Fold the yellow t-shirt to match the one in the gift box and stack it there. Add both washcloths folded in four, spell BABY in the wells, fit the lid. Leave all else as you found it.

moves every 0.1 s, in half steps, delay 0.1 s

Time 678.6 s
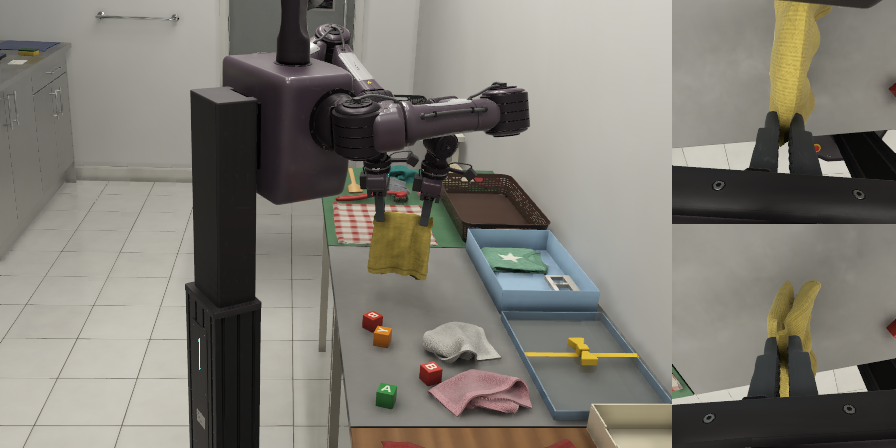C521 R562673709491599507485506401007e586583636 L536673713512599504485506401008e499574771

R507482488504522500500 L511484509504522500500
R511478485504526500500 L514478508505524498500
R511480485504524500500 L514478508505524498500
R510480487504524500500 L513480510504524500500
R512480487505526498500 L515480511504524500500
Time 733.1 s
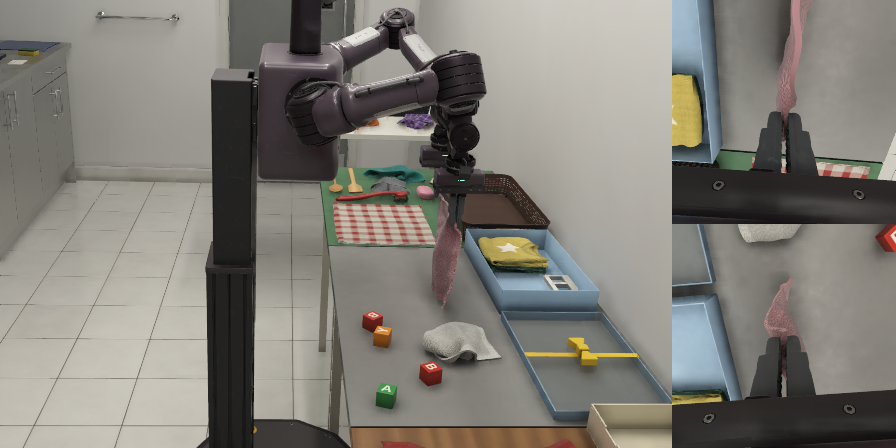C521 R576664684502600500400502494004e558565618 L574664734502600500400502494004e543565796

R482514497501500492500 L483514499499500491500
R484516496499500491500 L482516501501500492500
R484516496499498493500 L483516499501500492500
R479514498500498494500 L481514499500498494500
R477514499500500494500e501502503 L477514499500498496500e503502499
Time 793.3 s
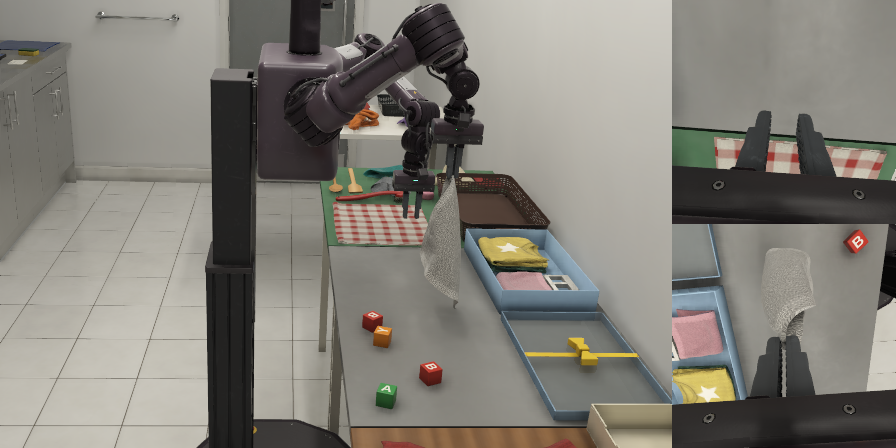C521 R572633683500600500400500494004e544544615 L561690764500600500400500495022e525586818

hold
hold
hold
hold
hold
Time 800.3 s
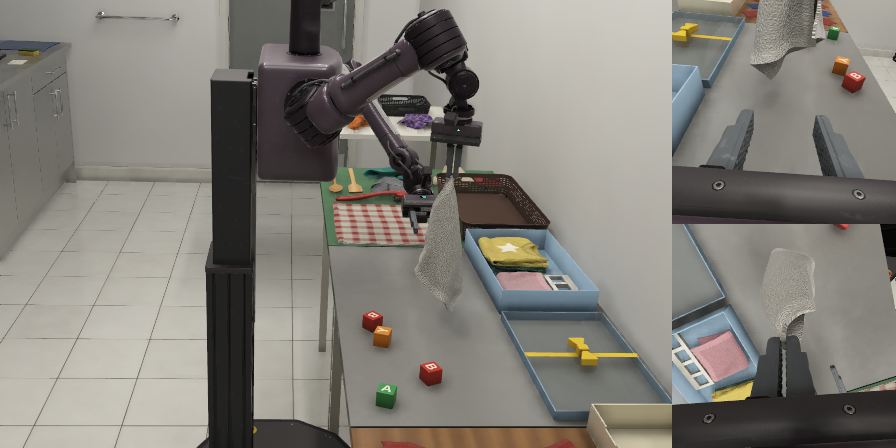C521 R572633683500600500404500529004e545546614 L569687732505531405400500495051e515606822

R497498497500526500500e497492507
R499498497500528500500e493486508
R498498499500528500500
R496500498500526500500
R497500497500526500500
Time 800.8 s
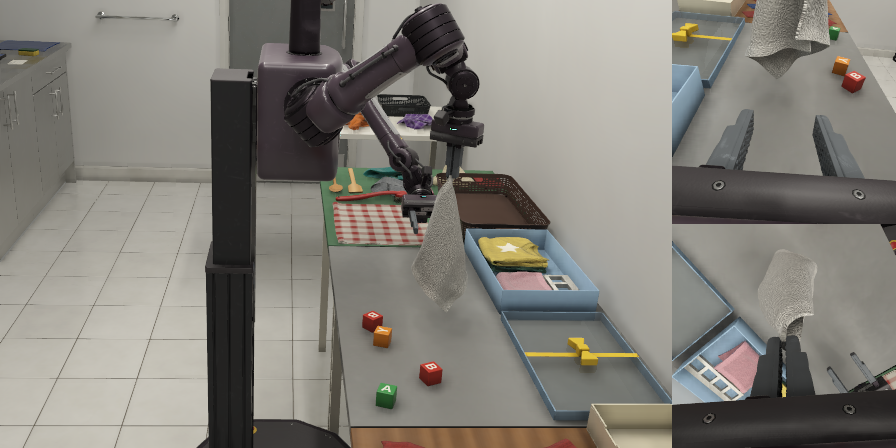C521 R572633683500600500415500552004e544544615 L569687732505531405400500495051e515605822

R497500497500526500500
R499498497500528500500
R499498497500528500500e502500505
R496498498500526500500
R496498498498526499500
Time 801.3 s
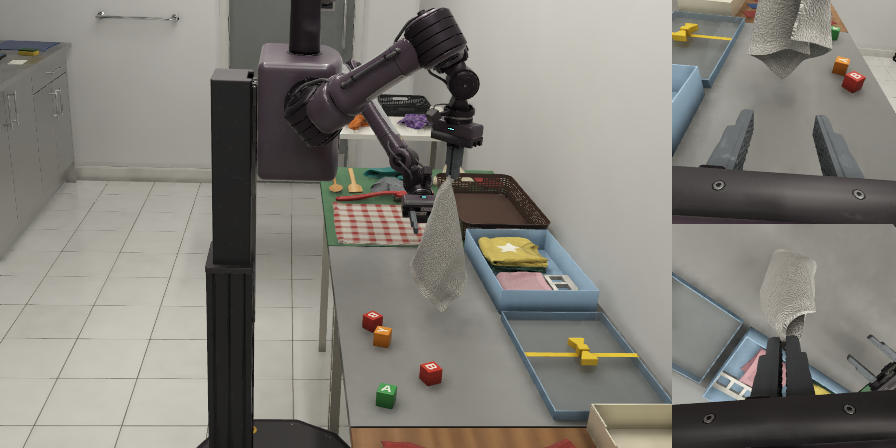C521 R573633683500600500431500572004e545545615 L569687732505531405400500495051e515605822

R497498497500528500500
R499500497501528498500
R497500497500524500500
R497500497500514500500
hold
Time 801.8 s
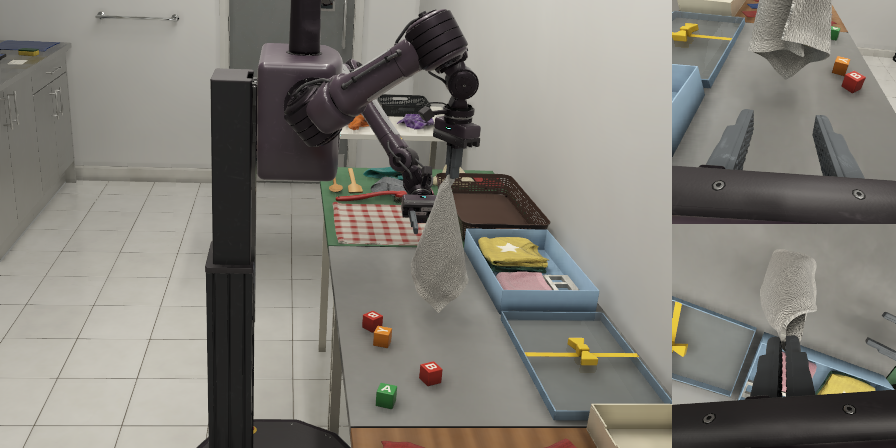C521 R572633683500600500451500587004e546547614 L569687732505531405400500495051e515605822

R496498498
R496498498500500500500
hold
hold
hold
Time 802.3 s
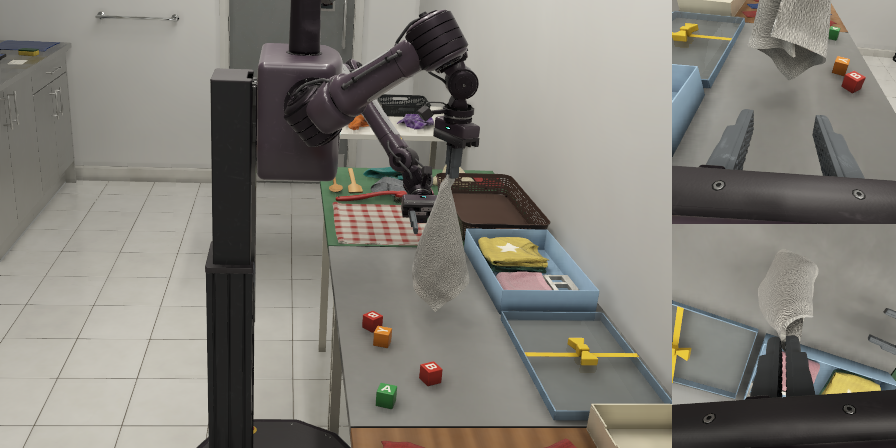C521 R572633683500600500453501588004e546547614 L569687732505531405400500495051e515605822

hold
hold
hold
hold
hold
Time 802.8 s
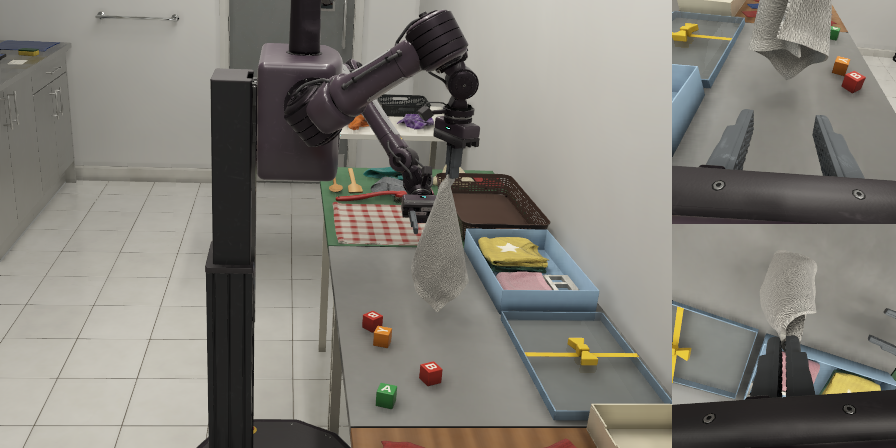C521 R572633683500600500453501588004e546547614 L569687732505531405400500495051e515605822

hold
hold
hold
L489502480496488498496
L478504463493476495493
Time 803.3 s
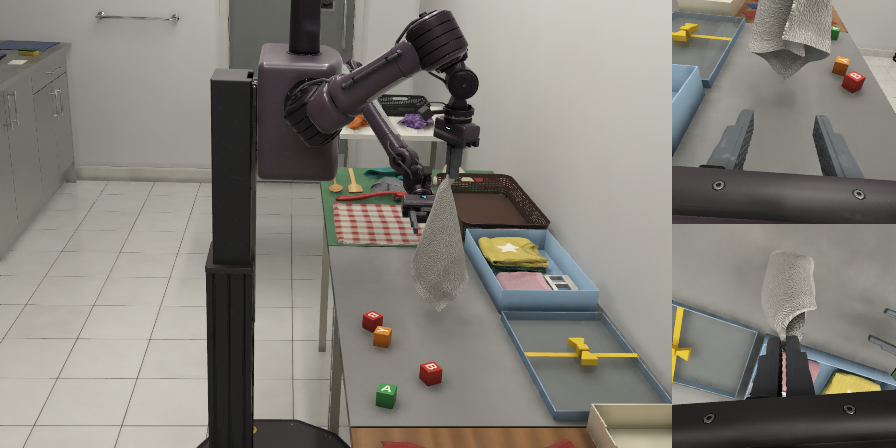C521 R572633683500600500453501588004e546547614 L569687732505531405400500495051e515605822

L474504457492470494500
L476504458490470494489
L476504458489470495500
L478504459491470496497
L478504459491470496500
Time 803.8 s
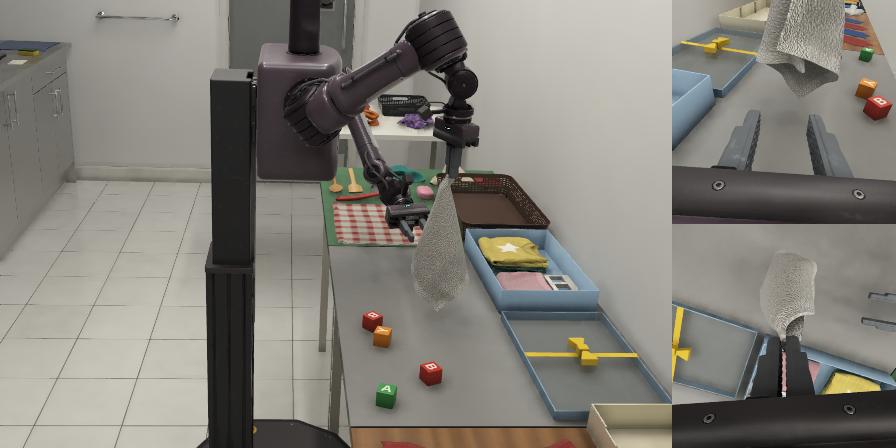C521 R572633683500600500453501588004e546547614 L563689722530522407405503469040e509612823

L477504460490470494496
L475506460490470494500
L475504460492472494497
L475504462491472496500e499562465
L477504462491470496496
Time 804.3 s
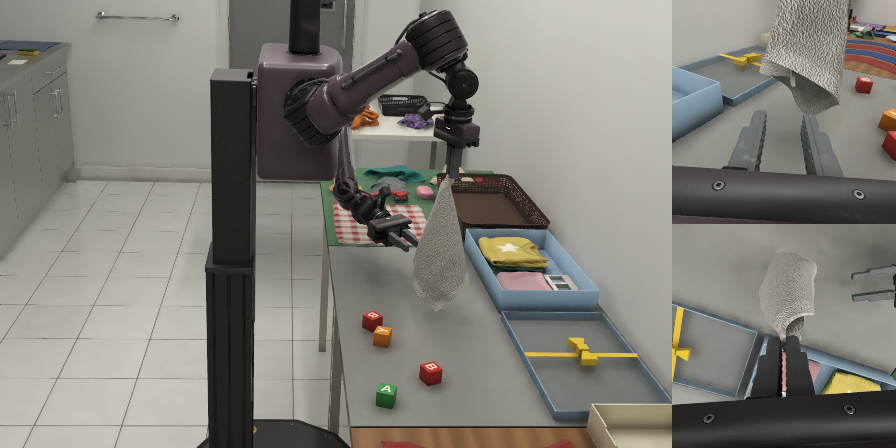C521 R572633683500600500453501588004e546547614 L557690711556512418417503444030e507626818

L477506462492470494500
L478506463492472494500
L491502470494482498500
L509500478
L520500482
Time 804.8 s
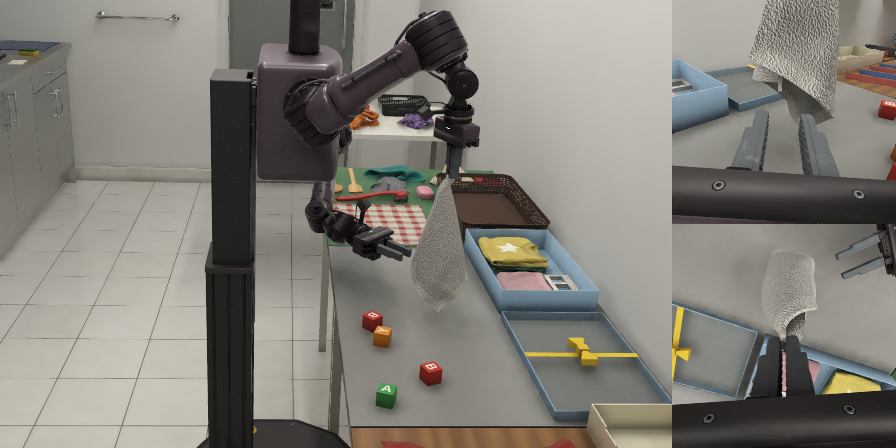C521 R572633682500600500453500588004e546547615 L552692702574504433433500426026e503643806

L520500482
L520500482
L516500481
L515500480
L516500483
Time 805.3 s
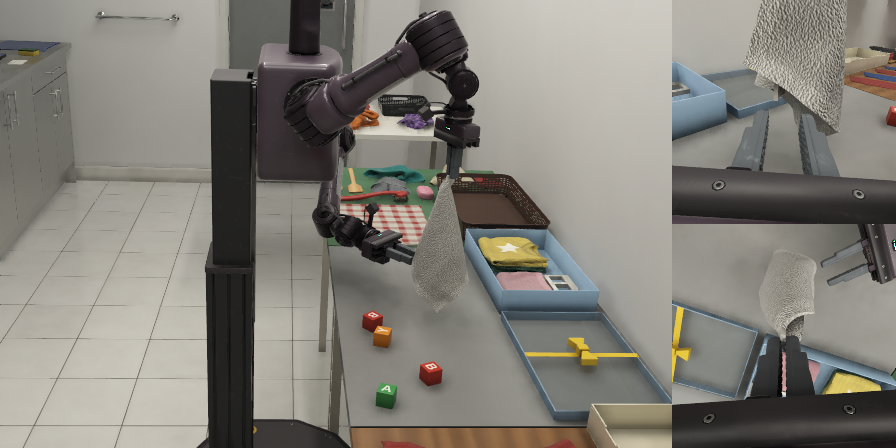C521 R572633683500600500453500588004e546547615 L558692697574504433433500425026e506645802

L511498489
hold
hold
hold
hold
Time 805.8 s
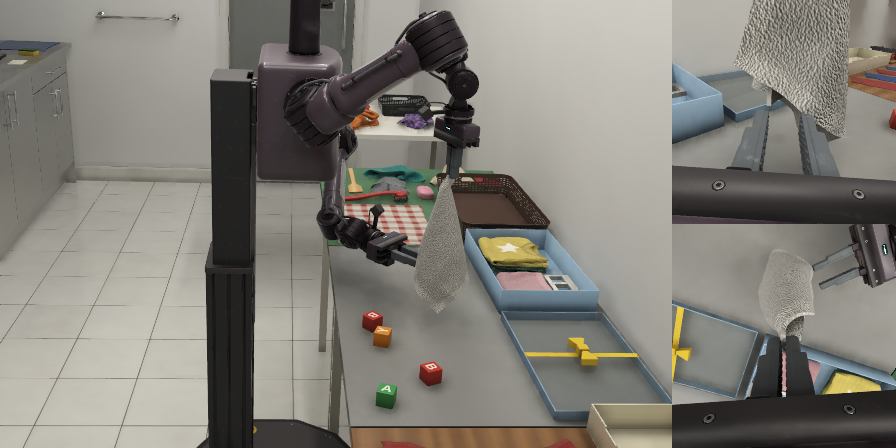C521 R572633682500600500453500588004e546547615 L561692695574504433433500425026e507646801

L497500501
hold
L497500501
L497500501
hold
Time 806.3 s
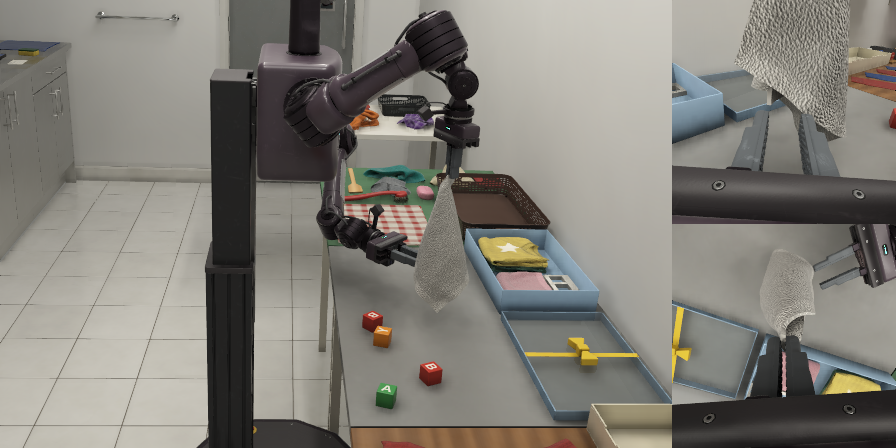C521 R572633682500600500453500588004e546547615 L560692695574504433433500425026e507646801

hold
hold
hold
hold
hold
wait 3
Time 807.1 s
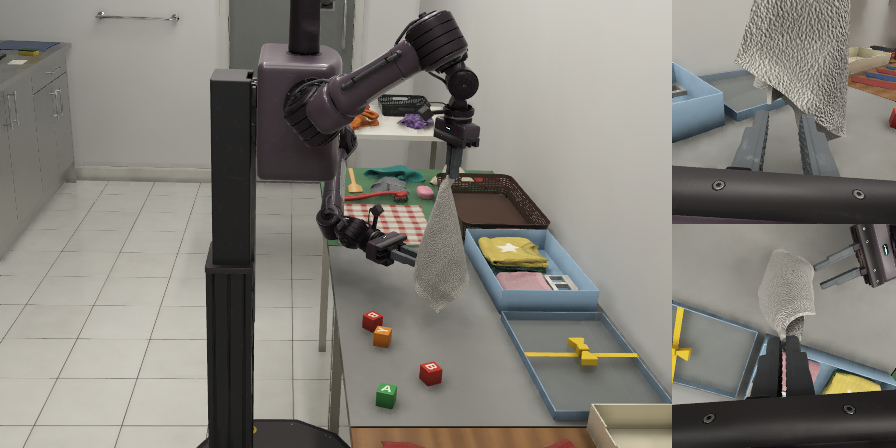C521 R572633682500600500453500588004e546547615 L560692695574504433433500425026e507646801

hold
hold
L504500500
L512500503
L516498504e513494499
L514498503
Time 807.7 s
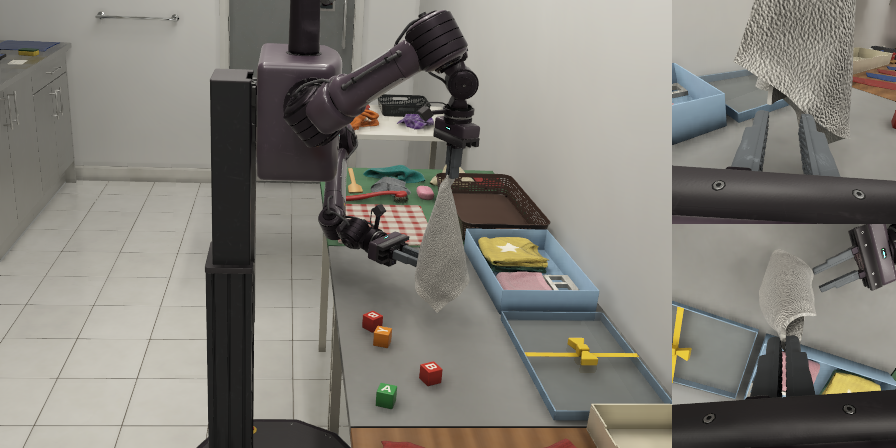C521 R572633682500600500453500588004e546547615 L562692695574504433433500426026e507646801

L512500496
L511500489
L510498487
L510498487
L511498489
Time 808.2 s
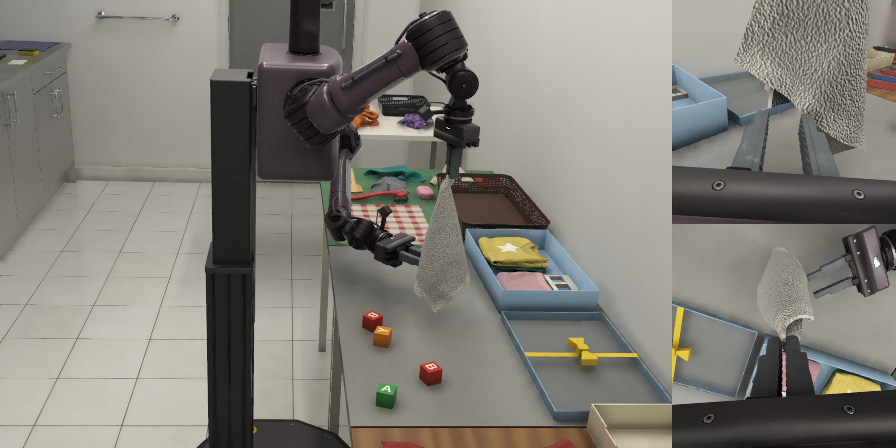C521 R572633682500600500453500588004e546547615 L566692694574504433433500426026e510646800

L511498489
L512498487
L509498489
L503498493
hold
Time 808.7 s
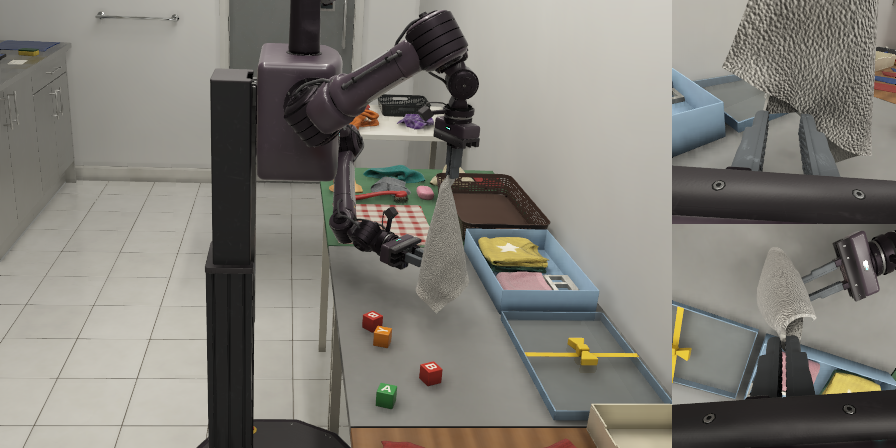C521 R572633682500600500453500588004e546547615 L569692691574504433433500426026e511647797

hold
hold
hold
hold
hold
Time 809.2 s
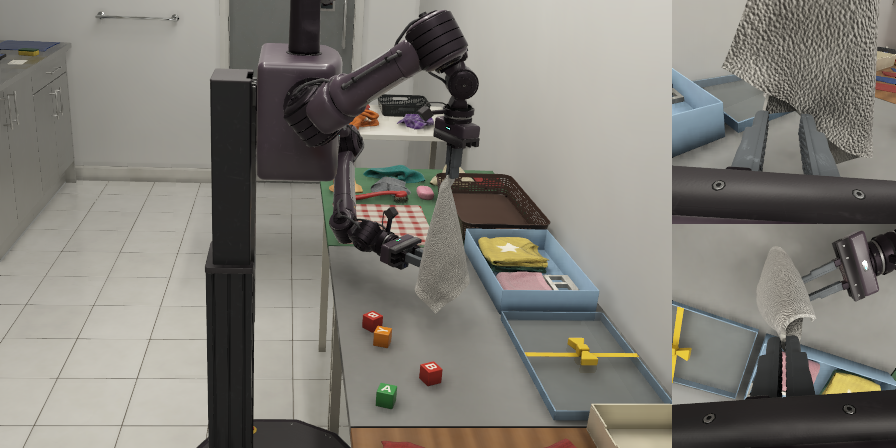C521 R572633682500600500453500588004e546547614 L569692691574504433433500426026e511647797

hold
hold
hold
hold
hold
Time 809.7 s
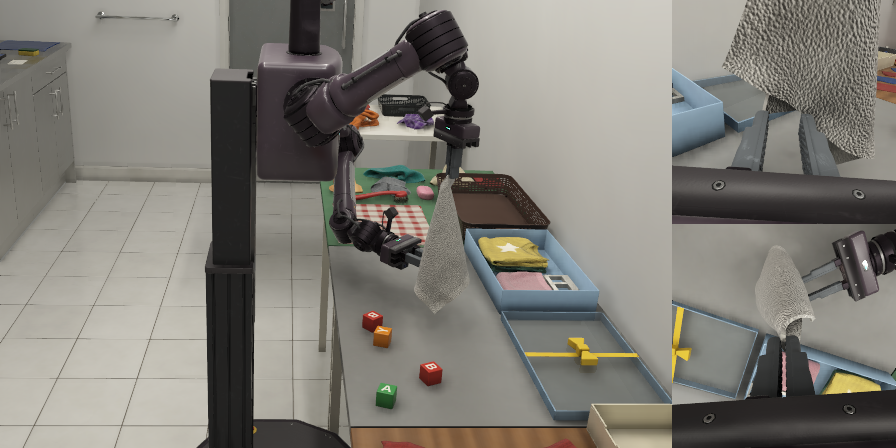C521 R572633682500600500453500588004e546547614 L569692691574504433433500426026e511647797

hold
hold
hold
hold
hold
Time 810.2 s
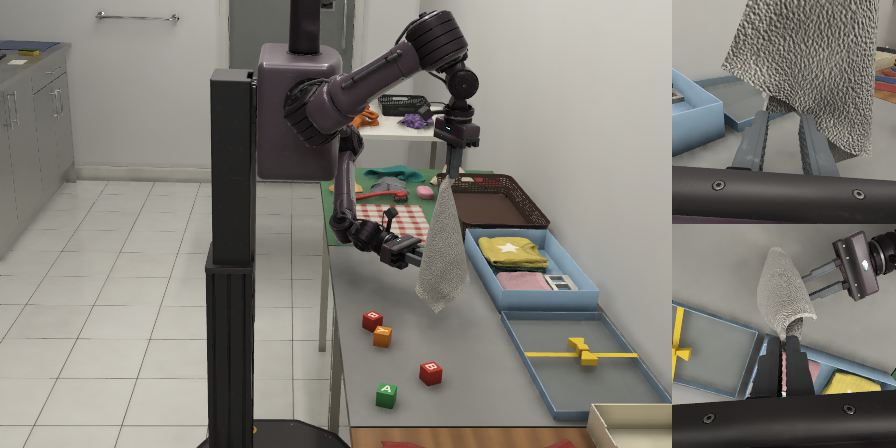C521 R572633682500600500453500588004e546547614 L569692691574504433433500425026e511647797

hold
hold
hold
hold
hold
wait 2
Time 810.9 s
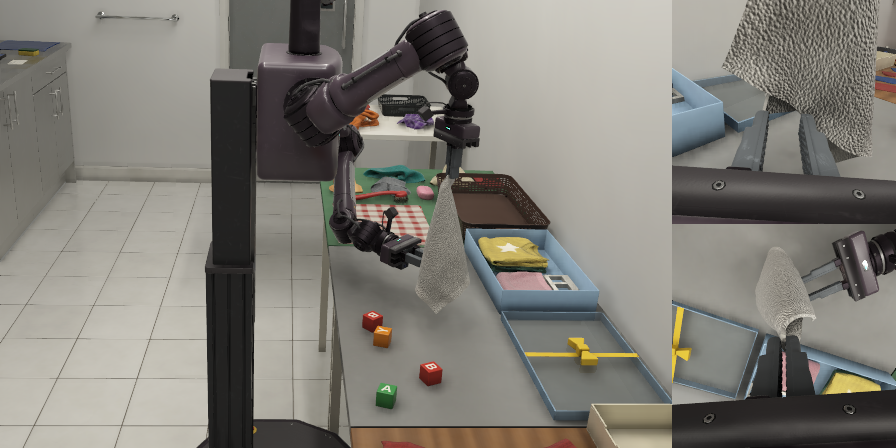C521 R572633682500600500453500588004e546547614 L569692691574504433433500426026e511647797

hold
hold
hold
hold
hold
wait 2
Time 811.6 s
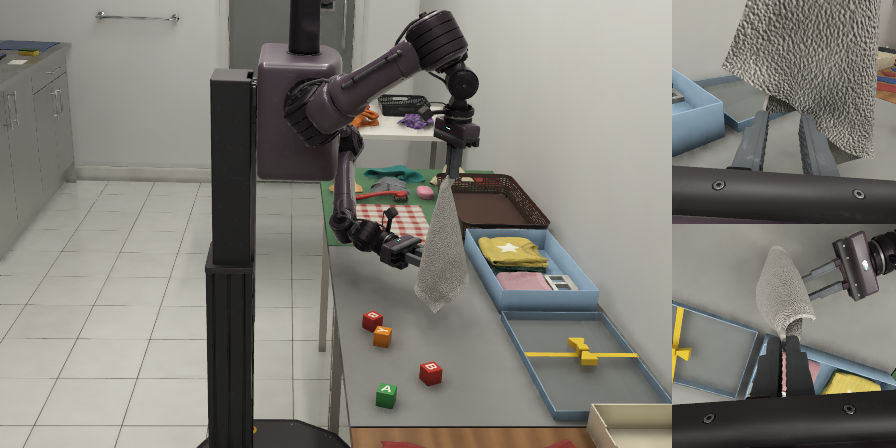C521 R572633682500600500453500588004e546547614 L569692691574504433433500426026e511647797

hold
hold
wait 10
L494498504500500500510
L489498511500500500520
L487498512
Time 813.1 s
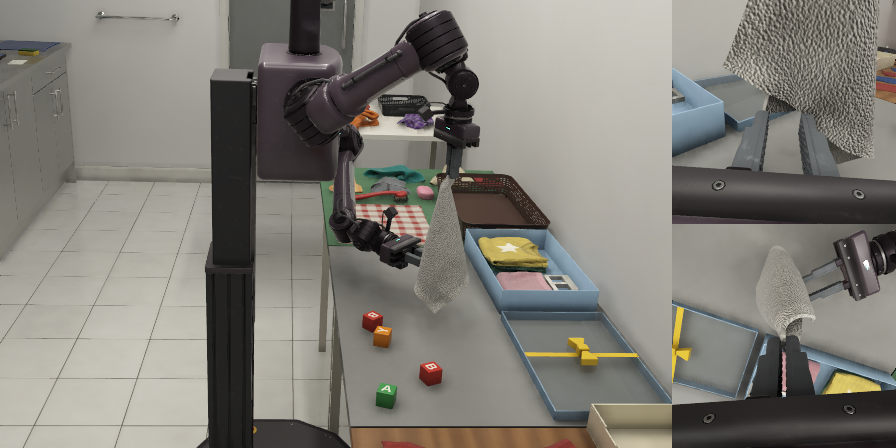C521 R572633682500600500453500588004e546547614 L568692692574504433433500425027e511646798

L487498512498500499530
L488498513
L488498513
hold
hold
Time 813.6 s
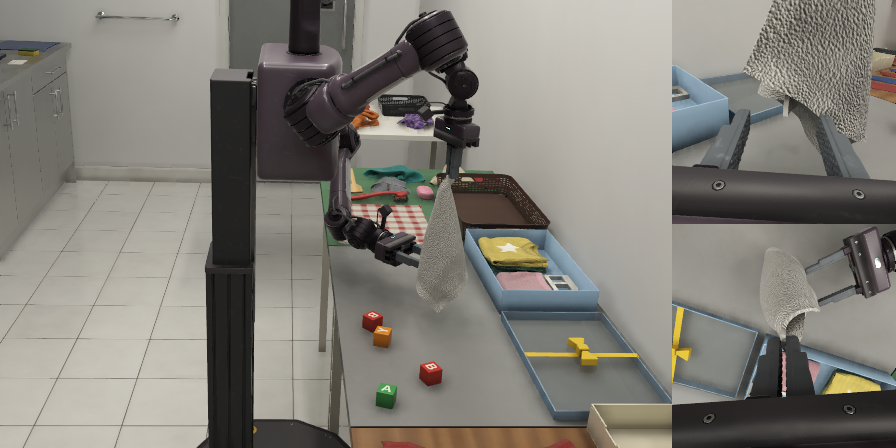C521 R572633682500600500453500588004e546547614 L566692695574504433433500425057e509645800

hold
hold
hold
hold
hold
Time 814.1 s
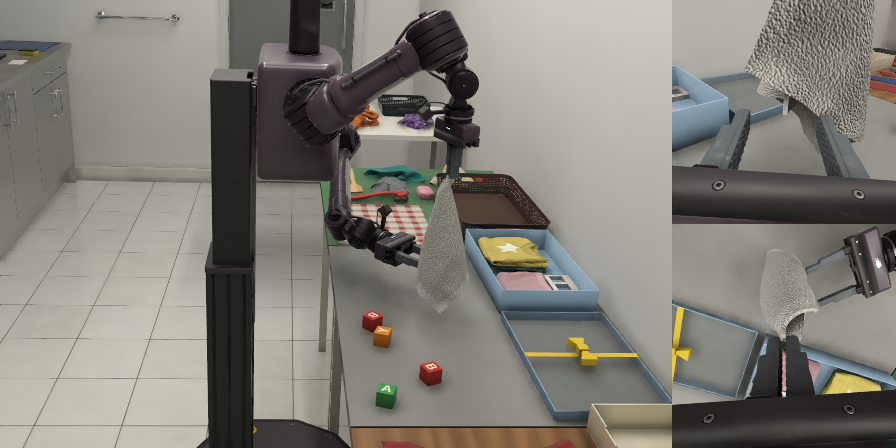C521 R572633682500600500453500588004e546547615 L566692695574504433433500425057e509645800

hold
hold
hold
hold
hold
